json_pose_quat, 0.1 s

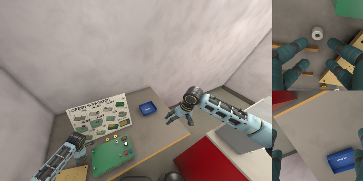R 418 -258 267, 0 0 -100, 0 100 0, 112, tips 19 -66 131, 19 66 131, -19 66 131, -19 -66 131. L 282 373 40, -14 23 -96, -86 -51 0, 27, tips 18 21 132, 19 -21 131, -19 -21 131, -19 21 131. Base. Head 0 43. Camera 135 0 785, 73 0 -68, 0 -100 0
{"right": {"position": [0.418, -0.258, 0.267], "rotation": [0.000, 0.001, -1.000, 0.000], "gripper": 0.112, "thumb": [0.019, -0.066, 0.131], "index": [0.019, 0.066, 0.131], "middle": [-0.019, 0.066, 0.131], "ring": [-0.019, -0.066, 0.131]}, "left": {"position": [0.282, 0.373, 0.040], "rotation": [0.066, -0.862, 0.489, 0.118], "gripper": 0.027, "thumb": [0.018, 0.021, 0.132], "index": [0.019, -0.021, 0.131], "middle": [-0.019, -0.021, 0.131], "ring": [-0.019, 0.021, 0.131]}, "base": [0.000, 0.000, 0.000], "head": [0.000, 0.751]}

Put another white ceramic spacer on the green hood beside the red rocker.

{"right": {"position": [0.418, -0.257, 0.267]}, "left": {"position": [0.282, 0.373, 0.032], "rotation": [0.067, -0.861, 0.490, 0.117], "thumb": [0.018, 0.022, 0.131], "index": [0.019, -0.022, 0.131]}}
